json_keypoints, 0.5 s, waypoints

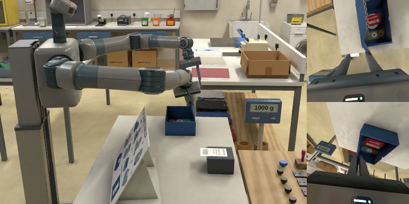R 694 34 971, 25 64 -73, -97 14 -21, 9. L 755 263 990, 17 -27 -95, -97 15 -21, 59. Base. Camera 379 -1802 1617, 6 94 -33, 100 -7 -2
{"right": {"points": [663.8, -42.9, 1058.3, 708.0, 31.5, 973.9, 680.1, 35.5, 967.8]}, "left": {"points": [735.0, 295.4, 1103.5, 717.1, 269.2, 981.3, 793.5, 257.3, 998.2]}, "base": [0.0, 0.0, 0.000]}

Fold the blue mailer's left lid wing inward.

{"right": {"points": [664.0, -42.5, 1057.6, 704.9, 32.1, 972.4, 685.6, 35.2, 968.2]}, "left": {"points": [705.2, 282.0, 1075.0, 677.7, 223.9, 966.1, 755.1, 211.4, 982.7]}, "base": [-0.1, -0.1, 0.000]}
